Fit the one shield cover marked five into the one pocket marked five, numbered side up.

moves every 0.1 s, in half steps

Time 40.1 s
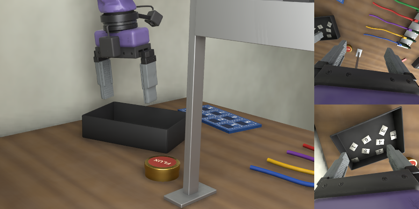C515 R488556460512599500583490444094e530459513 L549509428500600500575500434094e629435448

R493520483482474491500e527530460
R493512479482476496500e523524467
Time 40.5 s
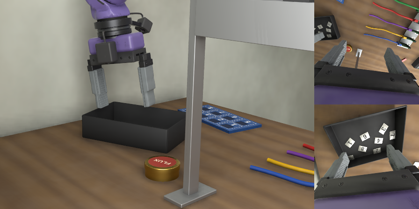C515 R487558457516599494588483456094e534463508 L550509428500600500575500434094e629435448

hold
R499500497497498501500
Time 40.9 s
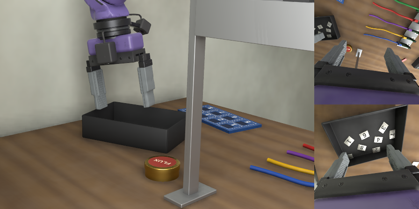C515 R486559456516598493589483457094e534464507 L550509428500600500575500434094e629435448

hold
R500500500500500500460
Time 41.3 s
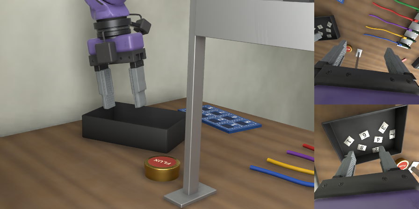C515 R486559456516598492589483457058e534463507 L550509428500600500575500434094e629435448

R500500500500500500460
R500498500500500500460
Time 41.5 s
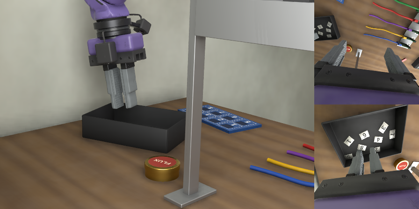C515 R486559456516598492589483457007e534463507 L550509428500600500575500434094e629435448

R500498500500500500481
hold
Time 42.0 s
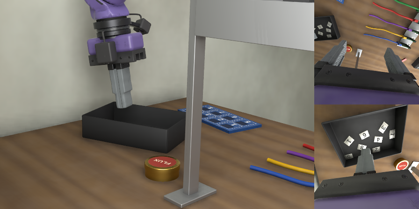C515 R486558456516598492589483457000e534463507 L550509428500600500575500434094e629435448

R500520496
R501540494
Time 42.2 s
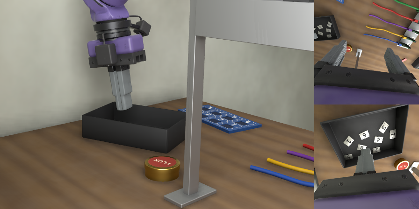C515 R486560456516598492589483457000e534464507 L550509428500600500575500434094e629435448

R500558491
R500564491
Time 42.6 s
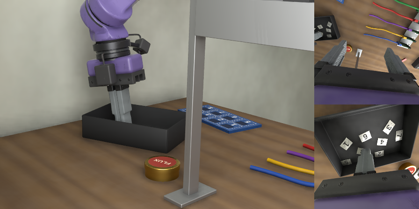C515 R486568455516598493589483457000e533471506 L549509428500600500575500434094e629435448

R500532496
R502520496
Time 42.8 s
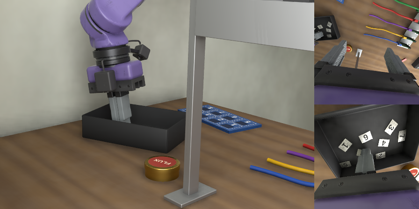C515 R486571454516598492589483457000e532474506 L550509428500600500575500434094e629435448

R501512498
R503506499
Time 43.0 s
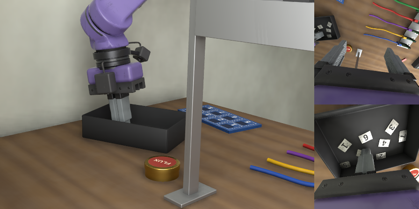C515 R486572454516598492589483457000e532475506 L550509428500600500575500434094e629435448

R507506499
R512504499
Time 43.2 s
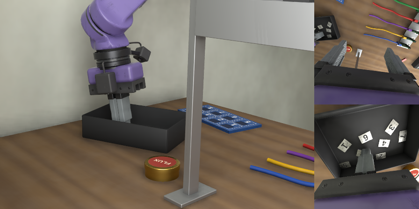C515 R486572454515599492589483457000e532475506 L550509428500600500575500434094e629435448

R521504499
R525506499
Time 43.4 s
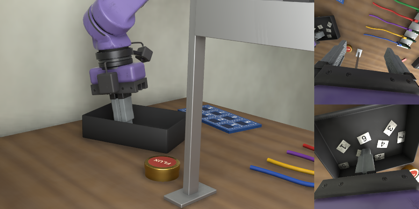C515 R488572454515599492589483457000e533474505 L550509428500600500575500434094e629435448

R528506498
R530506499
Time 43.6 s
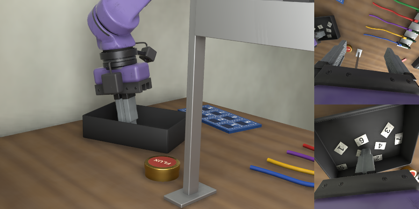C515 R490572454515599492589483457000e534472505 L550509428500600500575500434094e629435448

R530506499
R525506499
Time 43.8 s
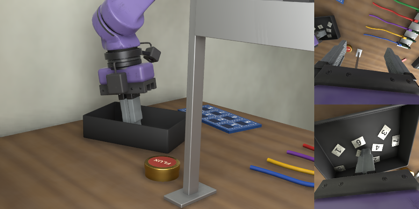C515 R492572454515599492589483458000e535471504 L550509428500600500575500434094e629435448

R521504499
R512498499
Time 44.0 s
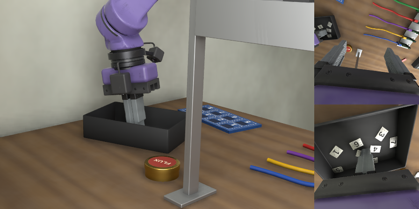C515 R493572454515599492589483457000e536470504 L550509428500600500575500434094e629435448

R504490500
R476488504
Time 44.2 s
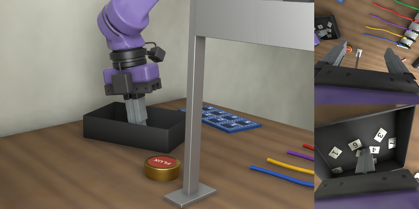C515 R494572454515599492589483457000e536469504 L550509428500600500575500434094e629436448

R444488510
R417492515
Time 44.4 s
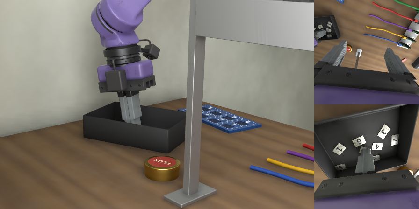C515 R490570454516598492589483457000e535470505 L550509428500600500575500434094e629435448

R402498519
R412502517
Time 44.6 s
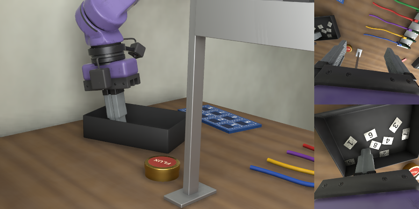C515 R482570456516598492589482458000e531475507 L550509428500600500575500434094e629435448

R430504515
R455508509
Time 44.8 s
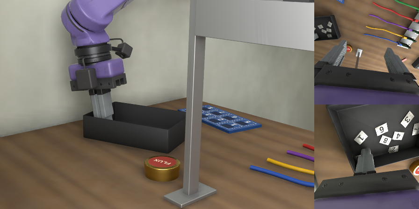C515 R477571457516598492589482457000e527481509 L549509428500600500575500434094e629435448

R475512506
R487512503
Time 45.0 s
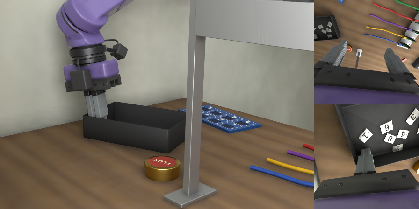C515 R475571457516598492589482457000e526484510 L549509428500600500575500434094e629435448

hold
R500506500
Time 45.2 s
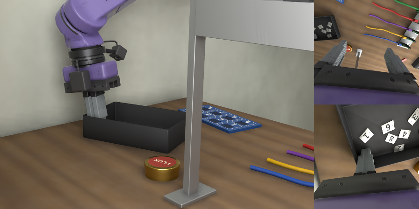C515 R474572457516598492589483458000e526486511 L550509428500600500575500434094e629435448

R505504503
R512504503
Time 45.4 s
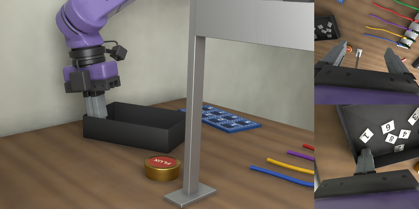C515 R474572457515598492589483457000e526485511 L550509428500600500575500434094e629435448

R520504505
R526504506
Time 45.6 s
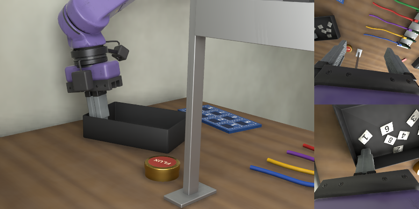C515 R476572458515599492589483457000e526483510 L550509428500600500575500434094e629435448

R530504506
R530504506
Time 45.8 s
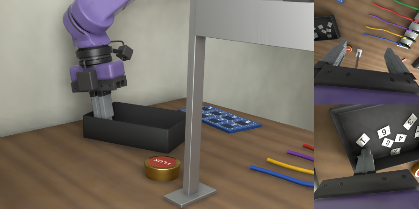C515 R478572458515599492589483457000e527480510 L550509428500600500575500434094e629435448

R530504508e520466487
R530504508
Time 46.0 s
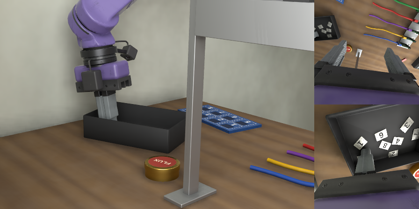C515 R480572459515599492589483458000e528477509 L550509428500600500575500434094e629435448

R530504508
R528504507
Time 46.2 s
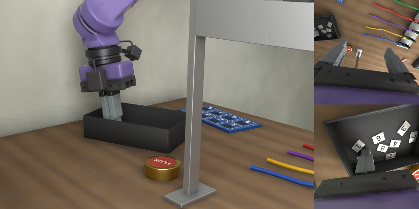C515 R482572459515599492589483458000e530475508 L550509428500600500575500434094e629436448

R523504507
R516498503
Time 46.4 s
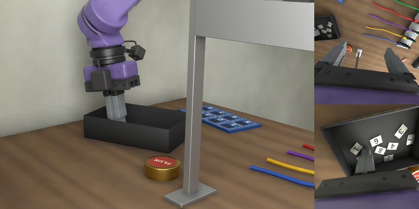C515 R484572459515599492589483457000e531472507 L550509428500600500575500434094e629436448

R508490502500502500532
R497486496495502506500
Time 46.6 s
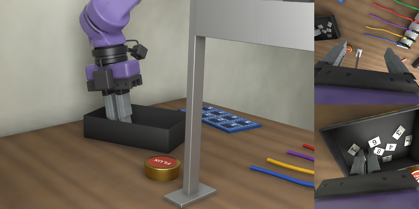C515 R485572460515599492589483457012e531471507 L550509428500600500575500434094e629436448

R489486495487502514500
R483488489478502523500
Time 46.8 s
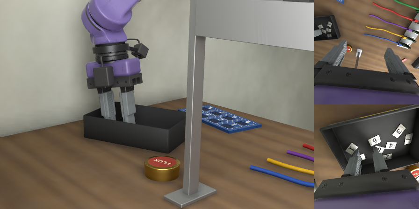C515 R484570459512599488589485457032e532469507 L550509428500600500575500434094e629436448

R481488489471502528500
R479488488468504533500
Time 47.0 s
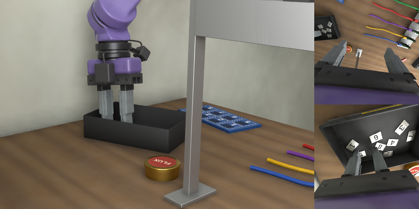C515 R482570458504598481590488458032e533465508 L549509428500600500575500434094e629436448

R477488489467504535500
R477490489470504534500
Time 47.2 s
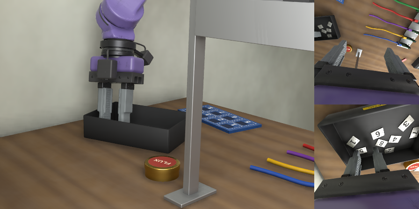C515 R480569457495596472590493458032e533461509 L550509428500600500575500434094e629436448

R478494491472504531500
R481496493476504526500
